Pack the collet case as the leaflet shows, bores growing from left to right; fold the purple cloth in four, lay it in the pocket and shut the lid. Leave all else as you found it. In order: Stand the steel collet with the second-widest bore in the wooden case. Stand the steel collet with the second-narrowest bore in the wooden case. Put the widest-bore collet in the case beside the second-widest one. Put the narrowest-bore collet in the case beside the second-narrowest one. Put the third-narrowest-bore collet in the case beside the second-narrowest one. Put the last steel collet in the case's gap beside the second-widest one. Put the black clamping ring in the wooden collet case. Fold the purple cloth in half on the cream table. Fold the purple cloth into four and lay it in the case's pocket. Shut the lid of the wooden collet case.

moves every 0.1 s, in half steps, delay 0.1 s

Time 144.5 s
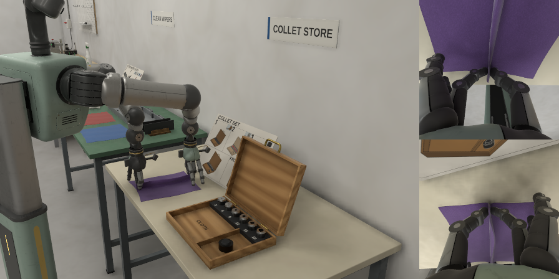C519 R474688660499600500543500410001t500491645i523583643m500509647r477583643e475581595 L417688633500600500543500410000t500509645i523417643m500491647r477413641e377575680

R495412497 L497412499r500499499
R495408497i500498501r500498501e508436500 L499408498i500502501
R497408499i500498501r500498501e506422505 L500408500e494428506
R497416499498502501500e501430502 L498416501
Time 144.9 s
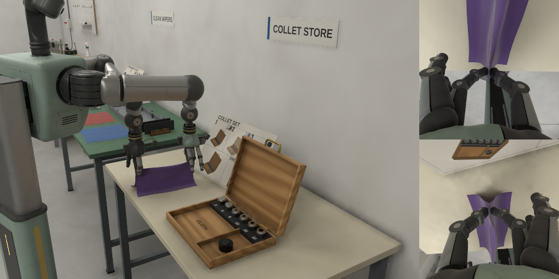C519 R473670660500600501543501410001t500491645i523580644m500509647r477580644e478570592 L418670633500600500543500410000t500509645i523421645m500491647r477414642e375564683

R497434497e498446501 L498434501
R497452499e495454504 L498454501
R497478499 L497478499
L498494501
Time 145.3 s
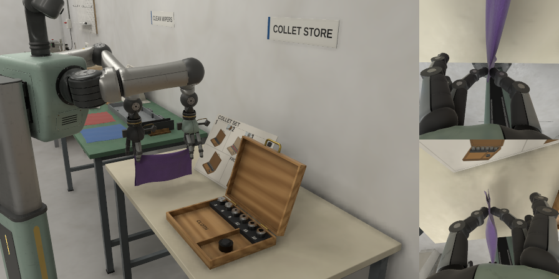C519 R473655660500600500542500409001t500491645i523578645m500509647r477578645e478556591 L418655633500600500543500410000t500509645i523422645m500491647r477416643e374553684

hold
R498498501
hold
hold
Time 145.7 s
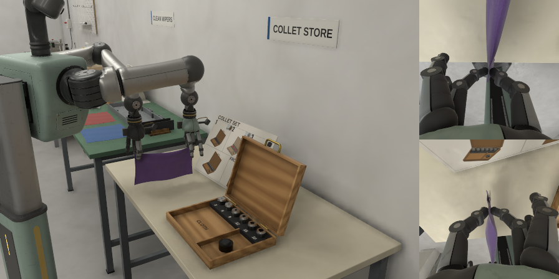C519 R473654660499600500542500409001t500491645i523578645m500509647r477578645e478555591 L418655634500600500543500410000t500509645i523422645m500491647r477416643e374553684

R496498499
L496500499
hold
hold
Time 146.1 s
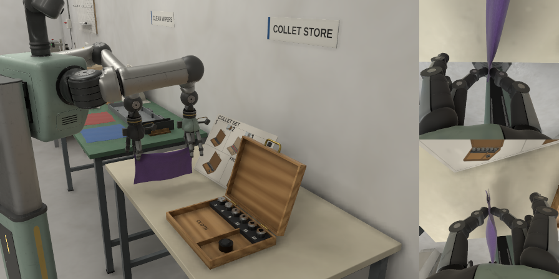C519 R473654660499600500542500409001t500491645i523578645m500509647r477578645e478555591 L418655633500600500543500410000t500509645i523422645m500491647r477416643e374553684

L496498499
hold
hold
R491508511 L491508511
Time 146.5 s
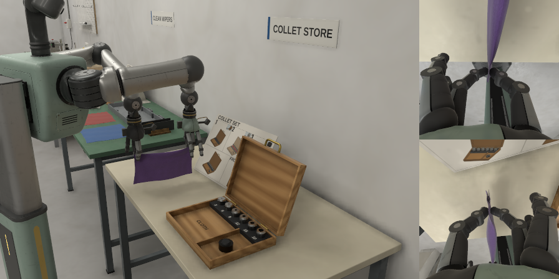C519 R473654660499600500542500409001t500491645i523578645m500509647r477578645e478555591 L417655633500600500543500410000t500509645i523422645m500491647r477416643e374553684

R485518526 L485520526
R480534538 L478536538
R476548545501500497500 L474548546
R475554548 L473556548
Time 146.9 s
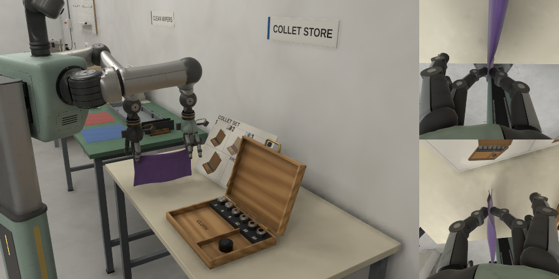C519 R471659665499600500542500409001t500491645i523578645m500509647r477578645e475558597 L415659638500600500543500410000t500509645i523422645m500491647r477416643e371555688

R477554547 L475556548
R476554545 L474556546
R476556545 L473556546
R477554547 L473554546
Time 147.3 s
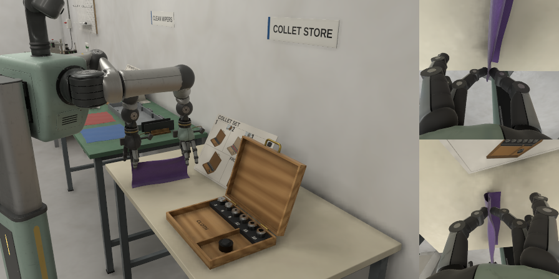C519 R466672675500600500542500409001t500491645i523578645m500509647r477578645e468567609 L410672649500600500543500410000t500509645i523422645m500491647r477416643e365562694

R477552547 L474554546
R478548543 L476550543
R480540538 L478542538
R483526533 L482528531
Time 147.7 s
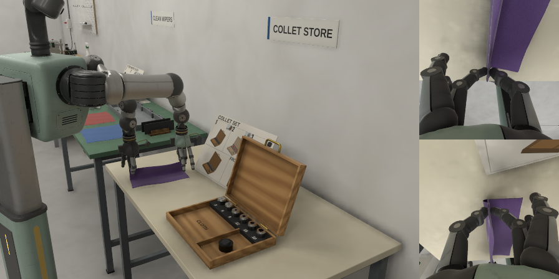C519 R461684685499600499542500409001t500491645i523578645m500509647r477578645e456577620 L405684659500600500543500410000t500509645i523422645m500491647r477416643e359569699

R487514525501498497500t500512494 L484516524m500519491
R492504515t500505497i500506497m500490495r500506497 L490506514t500496497i500493497m500510494
R495498506t500490500i500514492m500507499r500514492 L494500506t500510500i500483490m500493499r500489493
R499498503t500480500i500517490m500518500r500518489 L495498506t500520500i500483489m500481500r500483487
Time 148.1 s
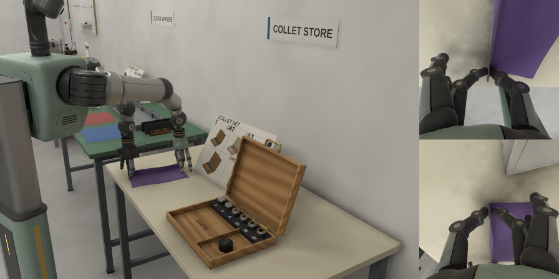C519 R458688692500600500543500410001t500491645i523579645m500509647r477579645e446582626 L402689665500600500543499410000t500510645i523421645m500492647r477416643e356571701

R497498503t500478500i500516489m500521500r500516489 L495498506t500521501i500487491m500478501
R491496505t500485500i500512490m500515501r500512491 L496496508t500514500i500488491m500485501
R494490506m500506500 L494492508r500494495
R493484504r500504497 L494486506r500494495
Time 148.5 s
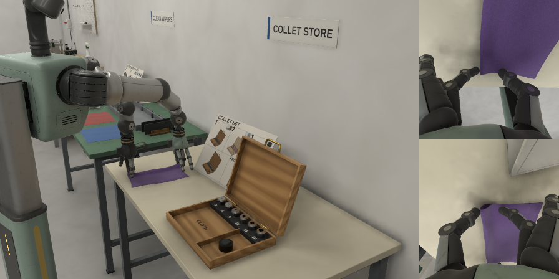C519 R458688693500600500543500410038t500472645i523598633m500527646r477599632e443582627 L401688667500600500543500410038t500528645i523402633m500473647r477404635e354571702

R495480504t500499500i500502499 L495480506r500494495
Ri500500501 Lr500496496
R499494496i500500501 Lr500498498
hold
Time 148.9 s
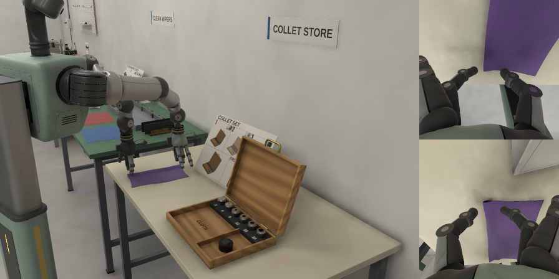C519 R457686695500600500543500410042t500469645i523603629m500529646r477602630e442581629 L401686668501600500543499410042t500530645i523397629m500471647r477399630e353568703

L499498498
Ri500501499
Ri500502498 L497498499
R498498494 L497498499
R500498492 L499498498
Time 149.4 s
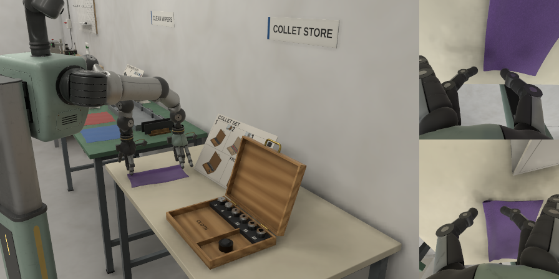C519 R457686695500600500543500410042t500469645i523601631m500529646r477602630e442581628 L401686668500600500543500410042t500531645i523397629m500471647r477398630e353568703

hold
R498496494
L499498498
hold
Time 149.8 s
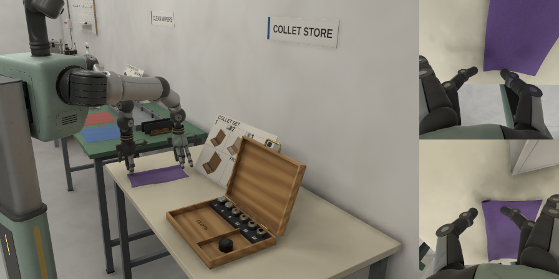C519 R457685694500600500543500410042t500469645i523601631m500529646r477602630e443581628 L401685668500600500543500410042t500531645i523397629m500471647r477398630e353568703

R496492495 L500490500
R496476493 L502476499
R495468485501510502500 L506468500500492500500
R489470470501528504500 L518468505498474501500
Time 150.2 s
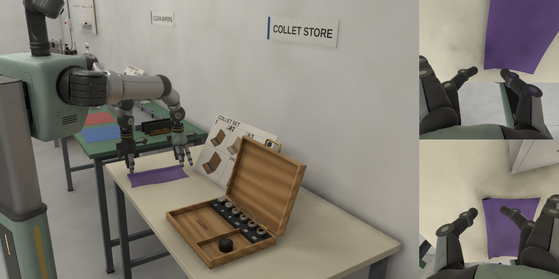C519 R457682694500600500542500409042t500469645i523601631m500529646r477602630e445579627 L401682669500600500543500410042t500531645i523397629m500471647r477398630e352567703

R483478459502544506500 L528476508495458504500
R480488450502554508500 L533488511493446504500e509508495
R476498445502560508500 L535496512494440502500e509516495
R474500445502560508500 L536498514494440502500e505522496
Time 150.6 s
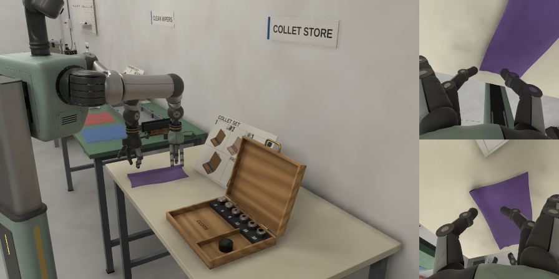C519 R453678685496600502508503400042t500469645i523601631m500529646r477602630e458576618 L407678671499600496571498430042t500531645i523397629m500471647r477398630e353566703

R474498445502560508500 L536498516492440502500e509524495
R475498447500560508500 L536498516494438502500e508522493
R475500447500560508500 L536498514494438502500e510524493
R475500447502560508500 L536500514494440502500e508522491
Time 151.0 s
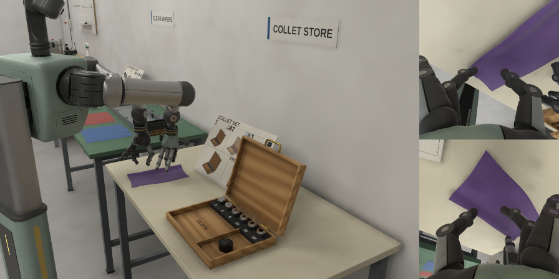C519 R449678674493600507463504407042t500469645i523601631m500529646r477602630e469580604 L416678674500600491595497470042t500531645i523397629m500471647r477398630e354571702

R474500445502560508500 L536500514494440500500
R475498447500562508500 L536500514494440500500
R475500447500560508500 L534500515494440502500
R477500453502556506500 L529502512494442502500
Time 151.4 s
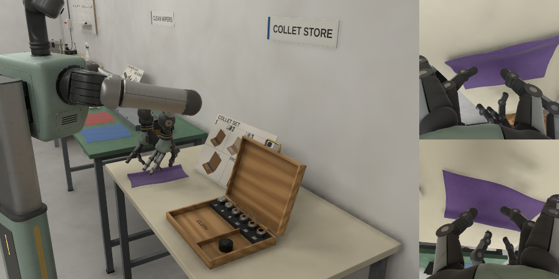C519 R444678663492599512425502434042t500469645i523601631m500529646r477602630e476585591 L425678677504599486599498516042t500531645i523397629m500471647r477398630e355575701

R482506462501546504500e509512468 L522508510494454502500
R487516477499526504500 L513518507496474501500
R492520488499510503500 L508518504
hold
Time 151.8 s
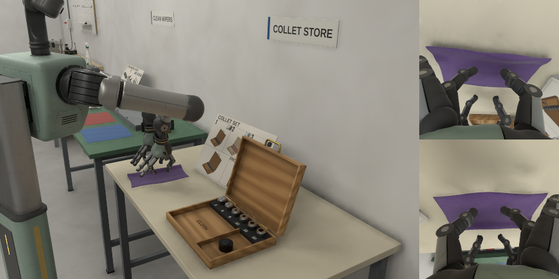C519 R441681656493599515410500457042t500469645i523601631m500529646r477602630e478588583 L429681679507599484590501543042t500531645i523397629m500471647r477398630e357580699

L498500501501500497500
hold
hold
hold
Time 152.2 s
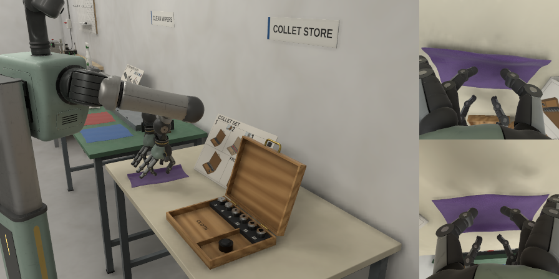C519 R441682656493599515410500457042t500469645i523601631m500529646r477602630e478589583 L430682679508599485590500543042t500531645i523397629m500471647r477398630e357581699

hold
R499500503
hold
R496498501
hold
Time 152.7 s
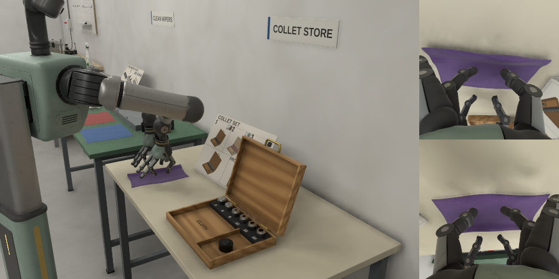C519 R441682656493599515410500457042t500469645i523601631m500529646r477602630e478589583 L430682679508599485590500543042t500531645i523397629m500471647r477398630e357581699

hold
R498500501 L499500498
R498512501502502499500 L501514496500502500500
R496526501500504500500 L502530493500504500500
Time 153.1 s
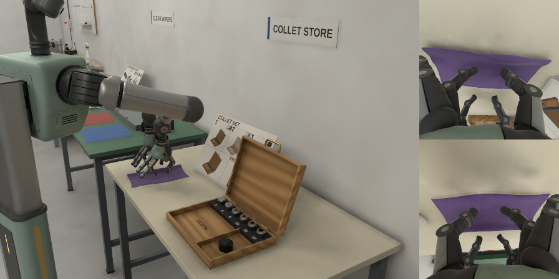C519 R441682657493599515410500457042t500469645i523601631m500529646r477602630e478589583 L430682679508599485590500543042t500531645i523397629m500471647r477398630e357581699

R496534501 L503536495
R496532501 L501534497
R498524501 L497526499
R497516499502500499500 L495518497
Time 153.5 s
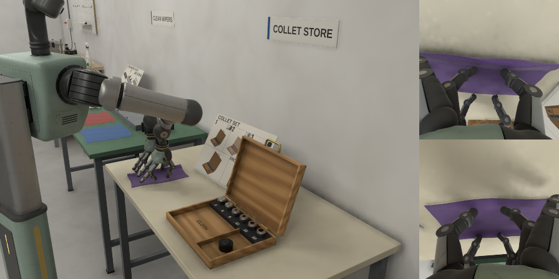C519 R441689657493599515409500459042t500469645i523601631m500529646r477602630e476593584 L431689679507599484591500541042t500531645i523397629m500471647r477398630e359585696

R497510499 L497510497
R497508499 L497508499
R497506499 L497506499
R499504498m500501501 L498504501500500500500
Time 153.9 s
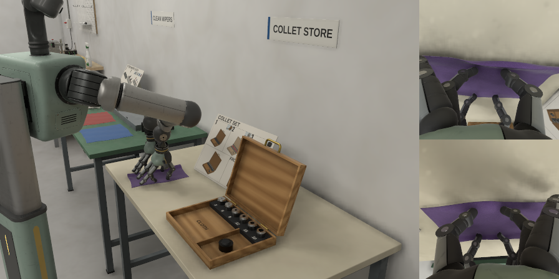C519 R440691657494598516409501459041t500469645i523601631m500528646r477602630e476594584 L431691678507599485591500541041t500531645i523397629m500472646r477398630e360586695

hold
Rt500501500i500502498m500500501 Lt500499500m500500501
Rt500505500m500496500 Lt500496500m500504501
hold
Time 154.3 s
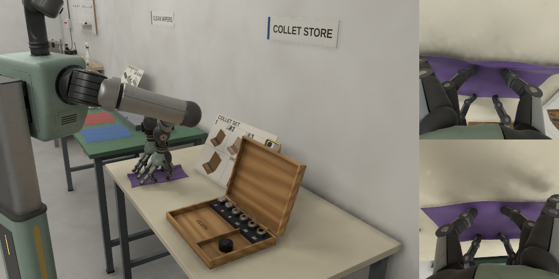C519 R441691657493598516409501459041t500469645i523600631m500528646r477602630e476594584 L431691678507599484591500541041t500531645i523397629m500472646r477398630e360586695

Rm500496500 Lt500495500
Rt500505500m500496500 Lt500496500m500504500
Rm500496500 Lt500496500m500504500
R497502499t500505500m500496500 L497502499t500496500m500504500
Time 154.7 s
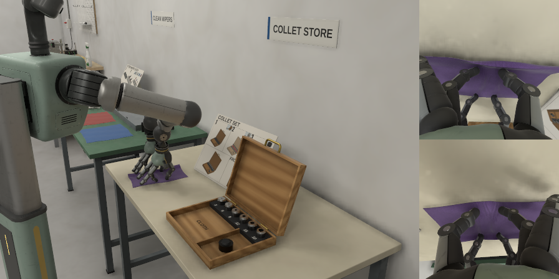C519 R441691657494598516409501459033t500474645i523600631m500524646r477602630e476594584 L431691678507599484591500541033t500526645i523397629m500475646r477398630e360586695

Rt500504500m500496500 Lt500496500m500504500
R497504499t500504500 L498504501t500496500
Rt500504501m500497501 Lt500496500m500503500
Rt500504501m500497501 Lt500496501m500503501
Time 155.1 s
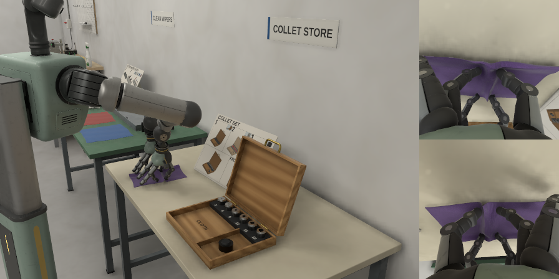C519 R441691657494598516409501459024t500478645i523600631m500520646r477602630e476594584 L431691679507599484591500541026t500522645i523397629m500479646r477398630e359586695

Rt500504500m500496500 Lt500496500m500503501
Rt500505500m500495500 L496504499t500495500m500503501
Rt500505500 Lt500495500m500504500
Rt500505500m500496500 Lt500495500m500504500
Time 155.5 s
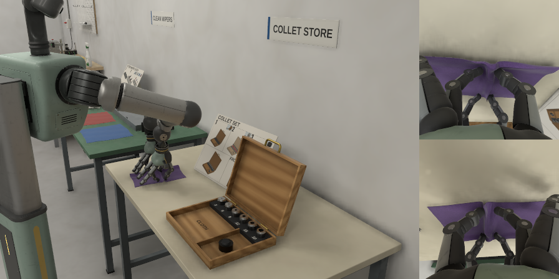C519 R441691657494598516409501459016t500483645i523600631m500516646r477602630e476594584 L431691678507599485591500541019t500519645i523397629m500482646r477398630e359586695

Rt500505500m500496500 Lt500495500m500504500
R499504496t500505500m500496500 Lt500495500m500504500
Rt500505500m500495500 Lt500495500m500504500
Rt500505500m500495500 Lt500495500
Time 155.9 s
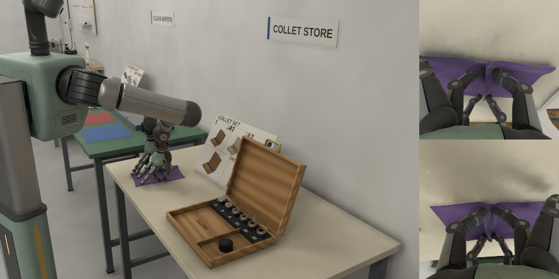C519 R441691657493598516409501459008t500487645i523600631m500513646r477602630e476594584 L431691678507599485591500541010t500514645i523397629m500486646r477398630e359586695

Rt500505500m500495500 Lt500495500m500504500
Rt500505500m500495500 Lt500495500
R497504497t500499500m500494500 Lt500495500m500504500
Rt500501499m500498499 Lt500495500m500505500
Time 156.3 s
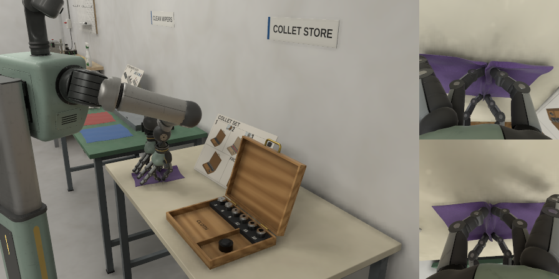C519 R441690657494598516409501459002t500490645i523600631m500510648r477602630e476594583 L431691678508599485591499541004t500510645i523397629m500488646r477398630e359586695

Rt500506498i500502498m500491496r500499500 Lt500499500
Rt500512496i500499501m500485493r500497503 L496504499t500496498m500504498
Rt500514494i500495504m500481491r500494505 Lt500491496i500503502m500512495r500503503
Ri500493505r500493505 Lt500486494i500506505m500517492r500506505
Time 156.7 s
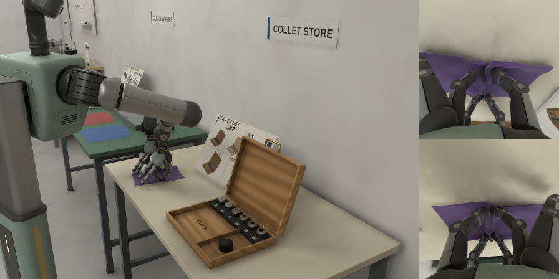C519 R441691657494598516409501459001t500490645i523599633m500509647r477599633e476594584 L431691678507599485591500541003t500510646i523397629m500489647r477398630e359586695

Ri500493505r500493505 Li500506505m500519491
Ri500493505r500493505 L494504500t500486494i500506505r500506505
Ri500493504r500493504 Li500506505r500506505
Ri500493504r500493504 Li500507505r500507505
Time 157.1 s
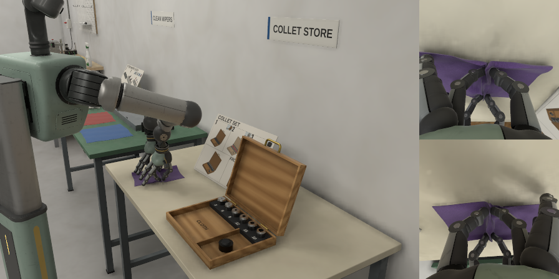C519 R441691657494598516409501459000t500491645i523590639m500509647r477590639e476594584 L431691678507599485591500541002t500509645i523404635m500490646r477404635e359586695

Ri500495503r500495503 Li500507505
Ri500494503r500494503
Li500504503r500504502
Li500502501r500505503
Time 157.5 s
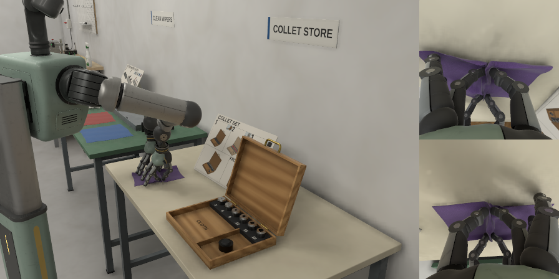C519 R441691657494598516409501459000t500491645i523582643m500509647r477582643e476594584 L431691678508599485591500541001t500509645i523411640m500490646r477411640e359586695

R497500497i500496502r500497501 L494500500i500501500r500505503
R497486497r500497501 L496486499i500499499r500505502
R497470499 L496466499r500503501
R497454499 L497446499t500489495m500516493r500503501
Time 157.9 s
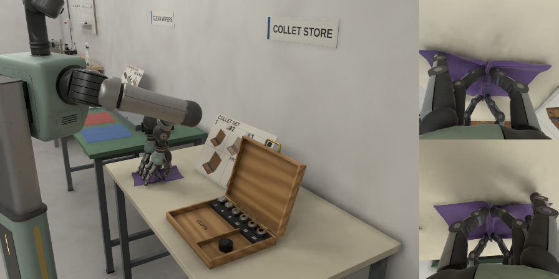C519 R441689657493599516409500459000t500491645i523578645m500509647r477578645e476594583 L431689678507599484591500541001t500508645i523416643m500490646r477418643e359585696

R497442499 L497432499t500492497m500511496r500505502
R498430501 L499420498t500494497i500494496m500509497r500502501
R498422501 L499414498r500499500
R498420501e510438513 L499410498i500494496
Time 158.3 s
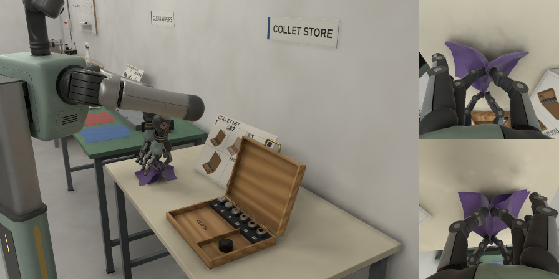C519 R441675657493598516409501459000t500491645i523578645m500509647r477578645e478588583 L431673678507599485591500541001t500508645i523415643m500490647r477421644e357578699

R498418501498500501500e512418517 L499410498r500498499e499440504
R498418501e507416515 L496410495i500495496e499428504
R497422497e503422510 L488418489500498500500e491440505
R488430489498494501500e502432506 L467442468498488501500e475454514
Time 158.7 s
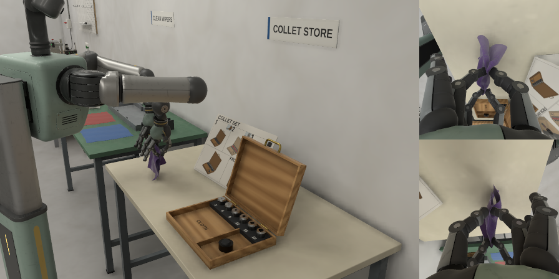C519 R440657658493598516409500459000t500491645i523578645m500509647r477578645e481572585 L431654678507599485591500542001t500509645i523414642m500490647r477419644e356564701

R474444479498488501500e500442500 L447470450498478501500e463476522
R459468463500478500500e501464496 L435488441500472500500e459498523
R447488450500470500500e501486491 L433496439500472500500e466510519
R440496443498468501500 L432498437498472501500t500492497i500496497m500511496r500501500
